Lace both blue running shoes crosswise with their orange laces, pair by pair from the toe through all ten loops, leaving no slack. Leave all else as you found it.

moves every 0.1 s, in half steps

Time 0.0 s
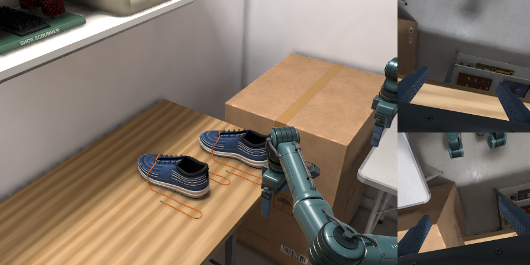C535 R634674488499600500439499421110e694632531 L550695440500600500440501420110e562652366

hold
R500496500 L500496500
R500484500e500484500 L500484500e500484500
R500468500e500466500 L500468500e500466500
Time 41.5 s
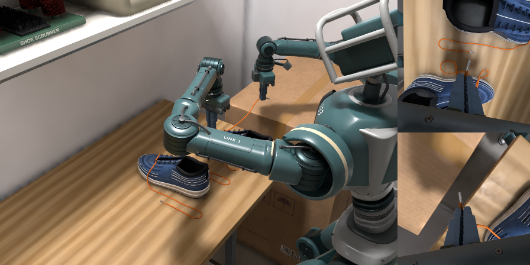C535 R557690578499600503520503402002e631647579 L505678512499600500416499555002e486634440

R525478582506482501500 L450438483504424503500
R525478584506482501500 L446450463503444505500e496472455
R525478582506482501500 L438464440505468507500
R525478582508482501500 L432476418506486509500
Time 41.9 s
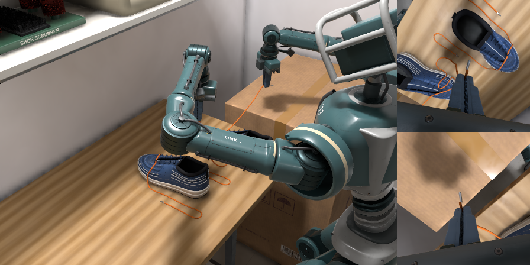C535 R562685596498600507533507406002e636645580 L494667505496600502401496515002e485629431

R525478582508482501500 L426488403506502511500
R525478584508482501500e510484500 L424494394506512513500
R525480584508482501500e504482501 L426502393504512513500
R525480582508480501500 L430512395500510510500
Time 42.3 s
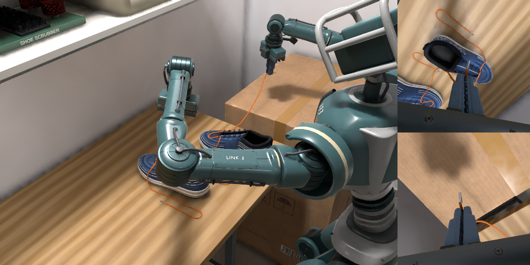C535 R568680614496599512545512412002e638642580 L477665483487599508403486518002e485633406

R525478582506480501500 L433528400497506506500
R523478582506482501500 L437538403495504505500
R521480571506486501500 L440542407
R524482559506490501500 L445538414495500503500
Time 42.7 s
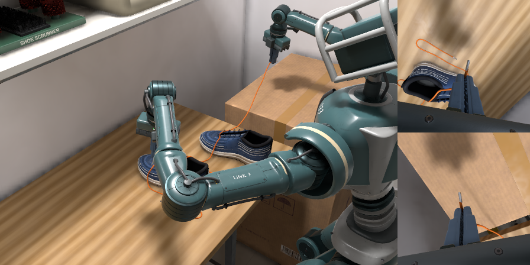C535 R573676631493599515556516419002e636639579 L463673462484598507404483522002e490639388

R522484547 L456520429
R520488536502498498500 L467502447
R511494518 L481496472
R503498507 L494498491
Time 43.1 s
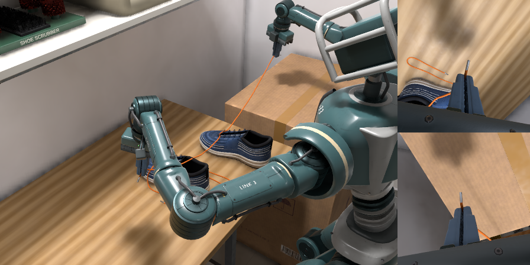C535 R577673639493598516558517421002e634638579 L456675451483598505404482522002e494641381

hold
R500500500
hold
hold
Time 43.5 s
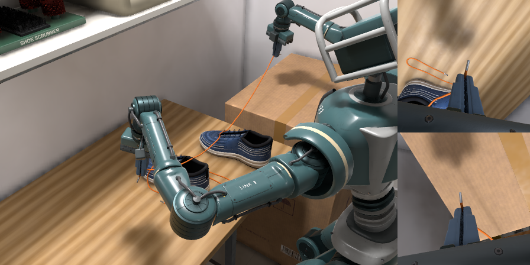C535 R577673639493598517558518421002e633638579 L456675451483598505404482522002e494641381

hold
R502500502 L498498498
R503498505 L497498495
R505496507 L496496491
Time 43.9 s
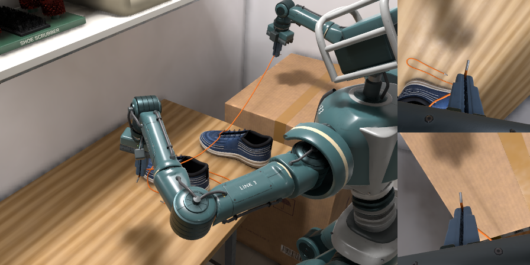C535 R578673639493598517559517421002e633638579 L456675450483598505404482522002e494641381

R506496509 L494496491
R506496509 L494496491
R504496509 L494498491
R500500500 L500500500
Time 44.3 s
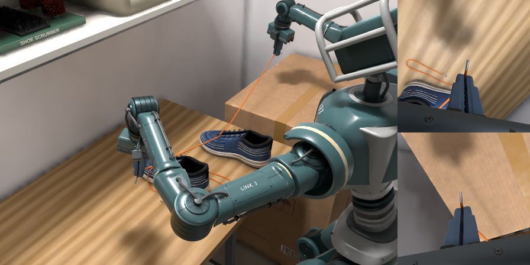C535 R579672641493598516559517421002e632637579 L454674449483598505404482523002e494642380

hold
hold
hold
hold
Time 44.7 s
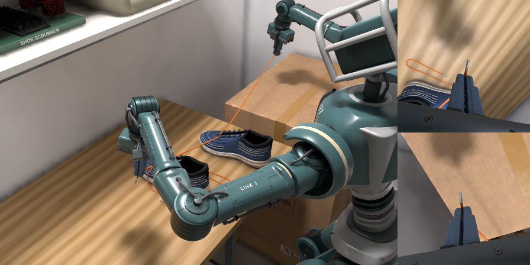C535 R578673641493598517559517421002e633637579 L455674449483598505404482522002e494642380

hold
hold
hold
hold
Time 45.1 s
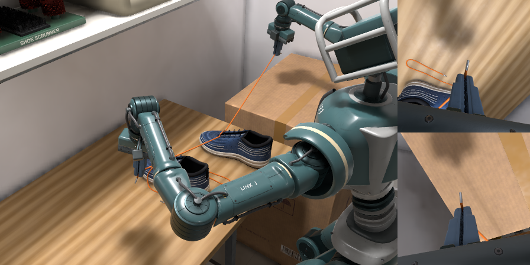C535 R578673641493598517558517421002e633637579 L455674449483598505404482522002e494642380

hold
R465500459498518502500 L517454528509494518500
R427502419494534501500 L534410559522488537500
R411504400492540501500 L547394576532486545500
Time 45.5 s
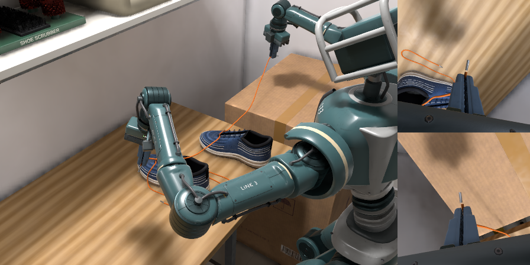C535 R571673632495599515548516414002e631638579 L458665455470595511407468516002e494640381

R411504400492542501500 L548404582539486542500
R411504400492542501500e447498488 L554416591546484535500
R410502402494542501500e438496484 L561432601554484528500
R412502402493544503500e435496480 L566458606551484511500e478472555
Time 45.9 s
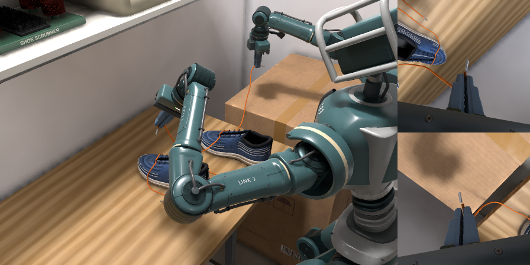C535 R552673611498599511519511403002e619638577 L470646474444575534418443490002e491636387

R412504402491544502500 L569480610542484492500
R412504402491542502500 L570504615531488473500
R412504402492542501500 L566524614521492461500
R416506403494544501500 L552544605501502460500
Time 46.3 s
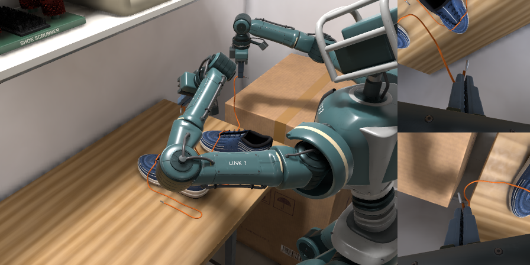C535 R533674590500600505488505401002e604639570 L485646498451574547413461470002e485631406

R422510406493546503500 L535560594483514462500
R433520412495548503500e446506462 L519578585464528465500
R446530417496552501500e457510468 L505590574451538469500e503508606
R462542422498558502500e471524478 L499592561451540470500
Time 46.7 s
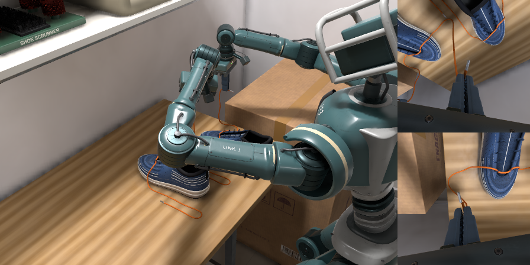C535 R518678570500600501454501411002e591640562 L490662516480593532402481494002e484633429

R473552426498560502500e482534487 L499588549460538474500
R485560430500562502500e491536494 L504584531482532476500
R492562433500564502500 L507578516504524476500
R496562442500556500500 L513574496527514476500
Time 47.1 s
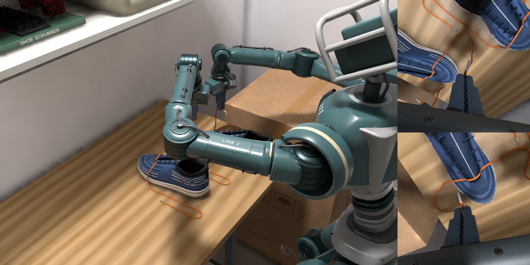C535 R514691555500600500419500441002e588648560 L491680524504598519402501519002e485641440

R497554453500544500500 L517566485543506477500
R498544467500526500500 L523562476555502476500
R499532482 L523556474555500478500e503562372
R499518492498502500500 L514532480535500486500
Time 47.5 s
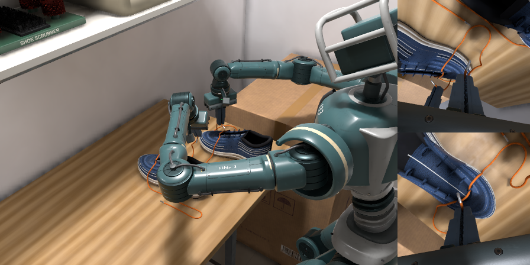C535 R514700548500600500409500460002e588654558 L496693520521583551403510524002e483656416

L505510493513500494500
hold
hold
hold
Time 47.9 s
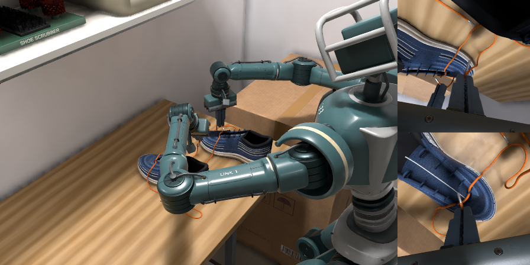C535 R514701548500600499408500460002e588654558 L497695519523579556404511524002e484657413

hold
hold
hold
hold
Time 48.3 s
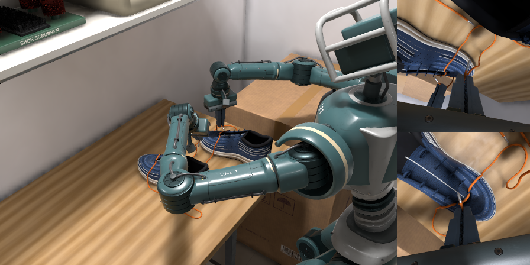C535 R514701548500600500408500460002e588654558 L496695519523579556404511524002e484657413

hold
hold
hold
hold
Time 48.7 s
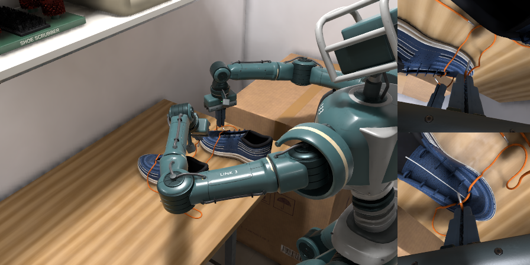C535 R514701548500600500408500460002e588654558 L496695519523579556404511524002e484657413

hold
hold
hold
hold
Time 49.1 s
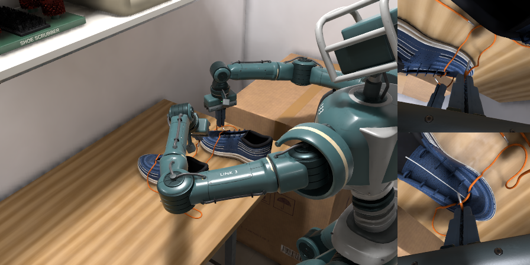C535 R514701548500600500408500460002e588654558 L496695519523579556404511524002e484657413

R499508496508510503500
R497514493513518505500
R497514493515518505500
R499512494513514505500
